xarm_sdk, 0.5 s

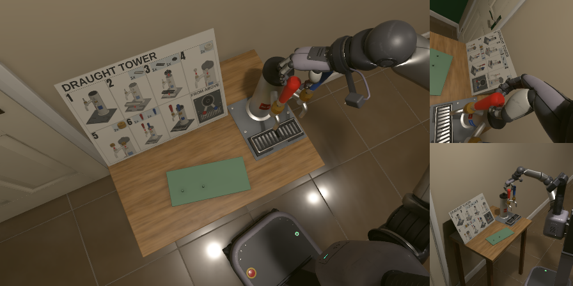R 499 -100 1143, -1 0 -100, 89 46 -1, 25, tips 11 20 104, 20 57 105, 6 58 105, -8 34 49. Base. Camera 371 255 1668, 21 -24 -95, -60 -80 7
arm.set_servo_cartesian([499.1, -99.9, 1142.9, -179.4, -0.1, 117.5])
arm.set_gripper_position(264)
arm.move_thumb(11.3, 20.0, 103.9)
arm.move_index(19.8, 57.3, 104.6)
arm.move_middle(5.7, 57.9, 104.7)
arm.move_ring(-8.1, 34.1, 48.7)
base.move(0.0, 0.0, 0.0)

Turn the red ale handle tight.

arm.set_servo_cartesian([499.5, -99.5, 1143.0, -179.8, 0.2, 45.0])
arm.set_gripper_position(110)
arm.move_thumb(15.8, 36.1, 99.9)
arm.move_index(18.8, 50.2, 102.9)
arm.move_middle(5.3, 50.2, 102.0)
arm.move_ring(-8.8, 35.9, 46.8)
